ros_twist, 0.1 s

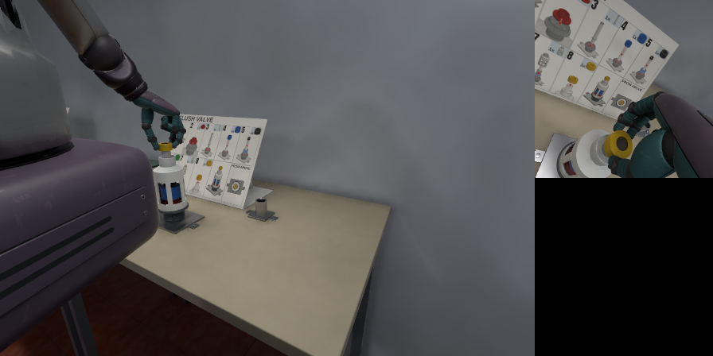R 535 197 1073, 0 0 -100, 87 -49 0, 27, tips 14 25 124, 25 67 125, 5 67 125, -10 43 56, -22 42 51. Base. Camera -38 -246 1204, 91 26 -32, 28 -96 0

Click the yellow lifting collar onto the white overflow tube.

twist: {linear: {x: 0.000, y: 0.000, z: 0.000}, angular: {x: 0.00, y: 0.00, z: 0.00}}
gripper: {position: 0.033}
thumb: {thumb_x: -0.001, thumb_y: -0.022, thumb_z: 0.001}
index: {index_x: 0.003, index_y: 0.024, index_z: 0.000}
middle: {middle_x: -0.002, middle_y: 0.023, middle_z: 0.001}
ring: {ring_x: 0.000, ring_y: 0.000, ring_z: 0.000}
little: {little_x: 0.000, little_y: 0.000, little_z: 0.000}
cmd_vel: {linear: {x: 0.000, y: 0.000}, angular: {z: 0.00}}
